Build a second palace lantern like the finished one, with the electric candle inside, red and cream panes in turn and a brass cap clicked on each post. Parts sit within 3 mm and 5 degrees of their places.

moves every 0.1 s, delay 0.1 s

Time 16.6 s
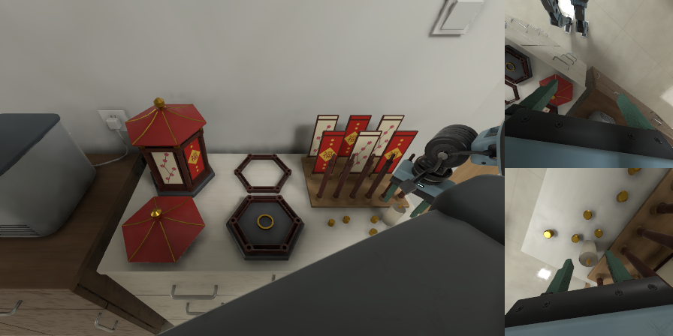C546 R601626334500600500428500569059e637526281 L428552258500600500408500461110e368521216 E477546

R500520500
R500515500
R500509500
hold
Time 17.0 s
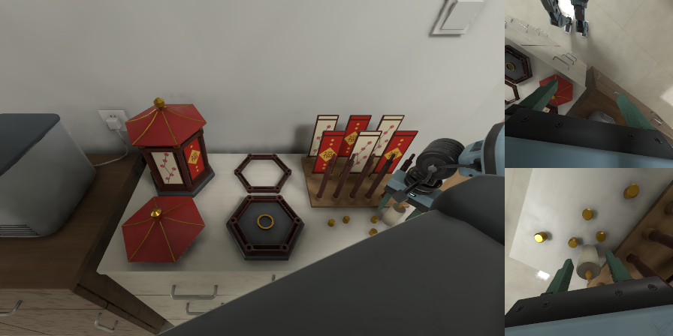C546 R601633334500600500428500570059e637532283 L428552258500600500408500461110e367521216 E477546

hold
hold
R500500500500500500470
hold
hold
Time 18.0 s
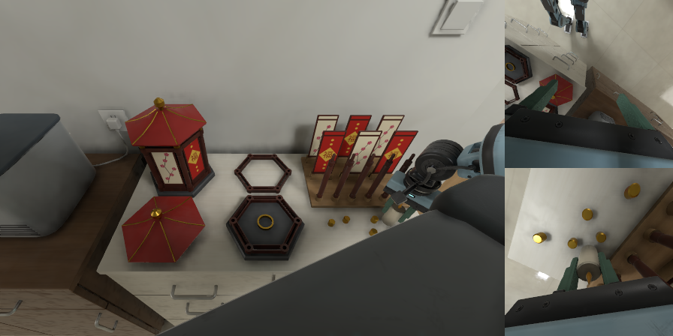C546 R601634334500600500428500570034e637533283 L428552258500600500408500461110e368521216 E477546

R485478498
R467483494
R455491492
R451495492
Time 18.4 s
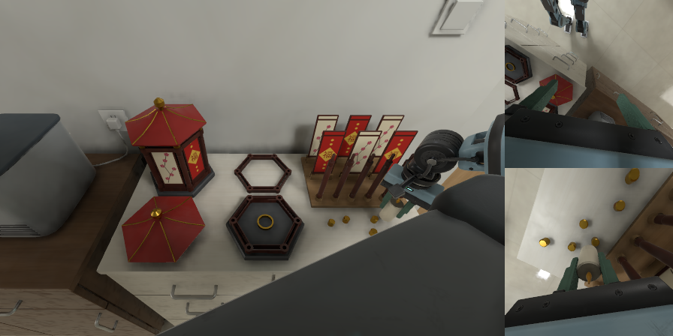C546 R594626333501600501428500570034e637531283 L428552258500600500408500461110e368521216 E477546

R449496492
R450496492
R449497493
R449497495
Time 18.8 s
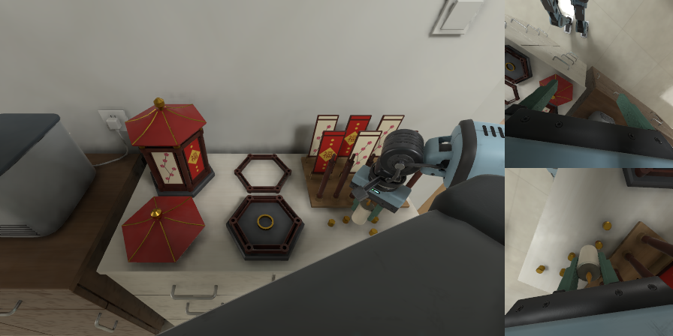C546 R572624329501600501428500570034e635550288 L428552258500600500408500461110e368521216 E477546

R450497497e468553524
R449497497
R449496498
R449496499e455528527
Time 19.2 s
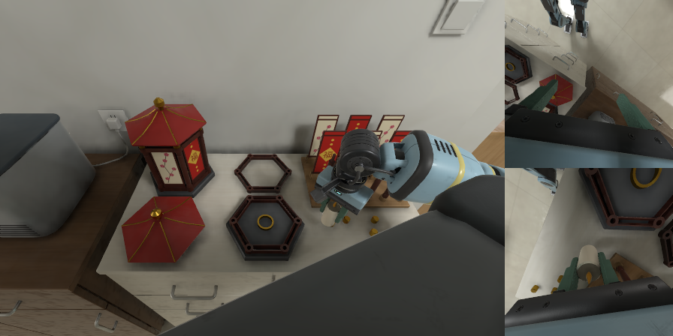C546 R550623327501600501429500570034e621574298 L428552258500600500408500461110e368521216 E477546

R450497501e457511530
R450497502e458499532
R450497502e458492531
R450496503e456493527
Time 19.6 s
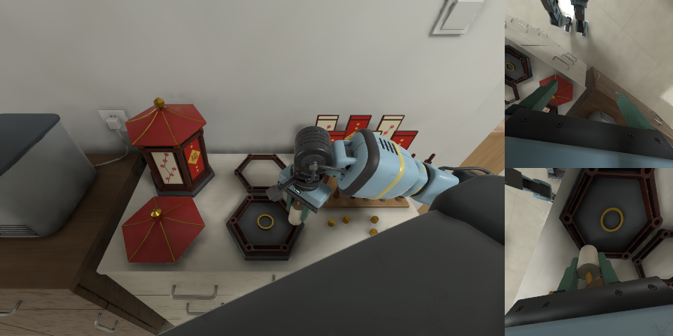C546 R528621327501600501429500570034e601581311 L428552258500600500408500461110e368521216 E477546

R461502502e464500516
R477512501
R491514501
R498509500
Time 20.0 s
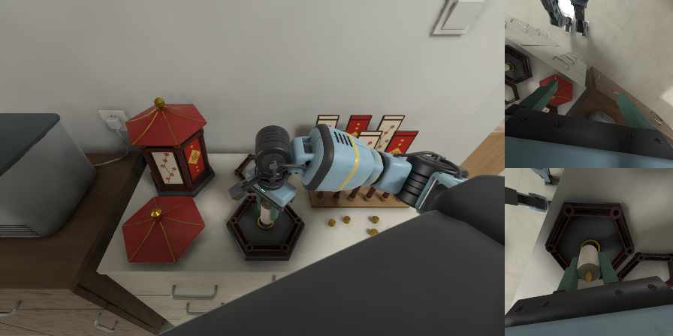C546 R511623328501600501429500570034e586580319 L428552258500600500408500461110e368521216 E477546

hold
hold
hold
hold
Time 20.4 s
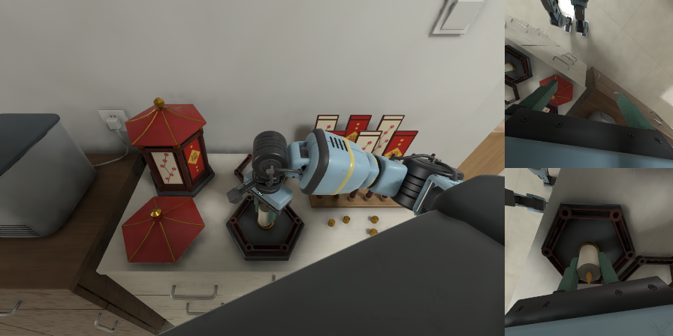C546 R510625328500600501429500570034e586581318 L428552258500600500408500461110e368521216 E477546

hold
R501501501
R502502502
R502503502
R501504501
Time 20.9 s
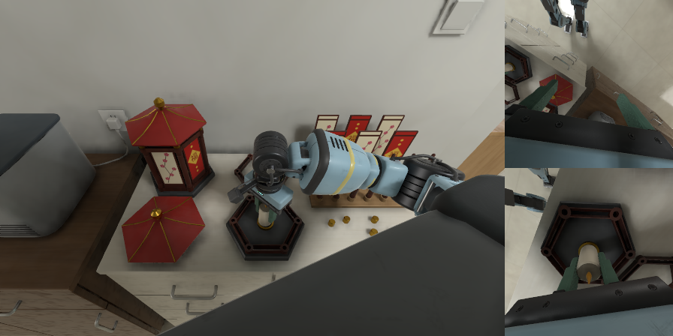C546 R511625328500600501429500570034e586581318 L428552258500600500408500461110e368521216 E477546

R501505500
R500505500
R500505500
R500505499
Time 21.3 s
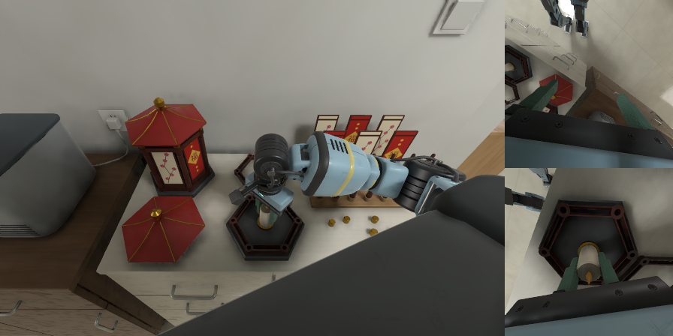C546 R511627329500600501429500570034e587582318 L428552258500600500408500461110e368521216 E477546

R500504500
hold
hold
hold
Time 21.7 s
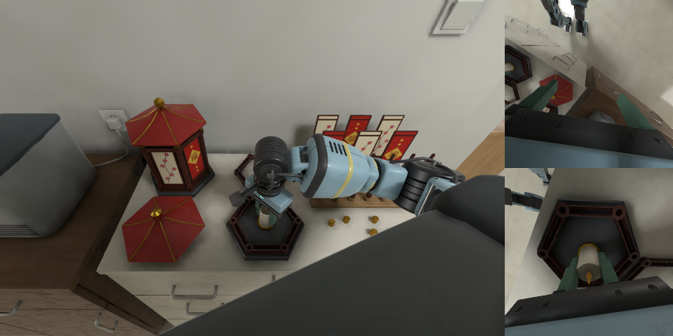C546 R511629329500600501429500570034e587582317 L428552258500600500408500461110e368521216 E477546

R500500500500500500522
R500498500
R500488500500504500500
R500476500500509500500
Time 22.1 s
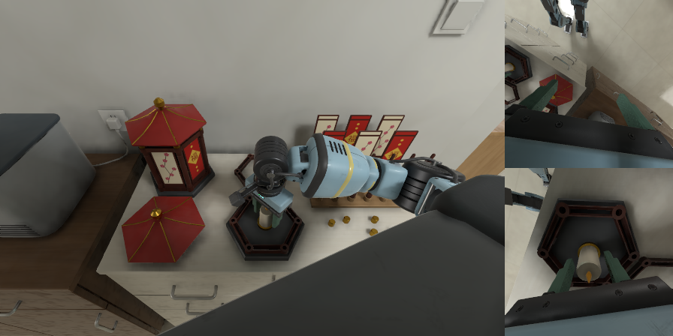C546 R511628328501600500429500571056e586582317 L428552258500600500408500461110e368521216 E477546

R502467502500513500500e501481509
R505462504500516500500e505470512
R512465509500517500500e512466510
R518473514499518500493e516473504
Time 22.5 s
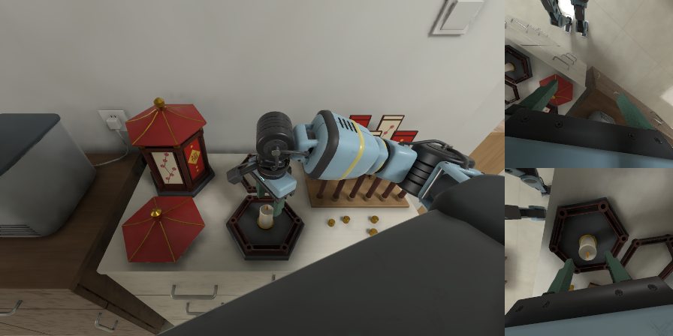C546 R513613330500600501445499584056e587574321 L428552258500600500408500461110e368521216 E477546

R524481520499518500500e520482498
R529487524500517500494
R534493527500517500500
R537496529500517500495
